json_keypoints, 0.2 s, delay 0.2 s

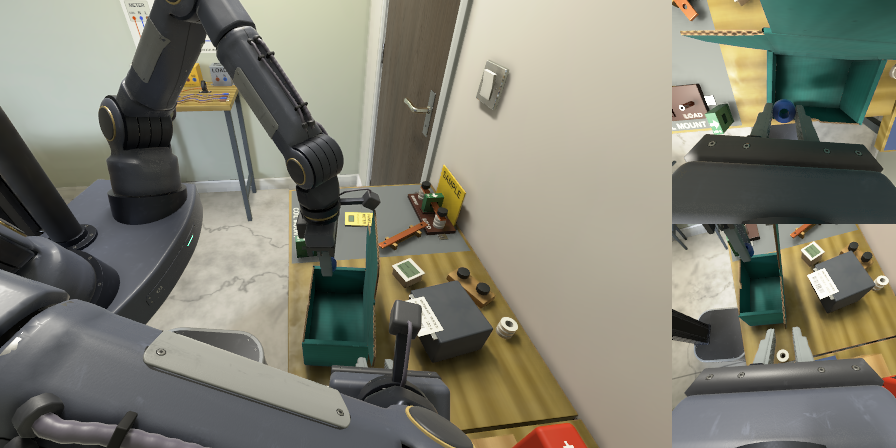R 573 -242 180, 0 67 -74, 100 0 -1, 24. L 493 -9 124, 9 0 -100, -1 -100 0, 32. Base. Camera 526 -431 579, -3 77 -64, 100 6 1
{"right": {"points": [573.5, -322.1, 268.8, 550.9, -241.9, 179.6, 595.2, -241.9, 179.4]}, "left": {"points": [482.6, -8.4, 243.5, 493.0, -34.5, 124.0, 493.6, 17.1, 123.9]}, "base": [0.0, 0.0, 0.000]}

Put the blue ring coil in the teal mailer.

{"right": {"points": [573.4, -322.0, 269.0, 550.8, -241.8, 179.8, 595.1, -241.8, 179.5]}, "left": {"points": [478.5, -31.7, 245.4, 489.1, -56.4, 126.0, 489.2, -7.5, 125.9]}}
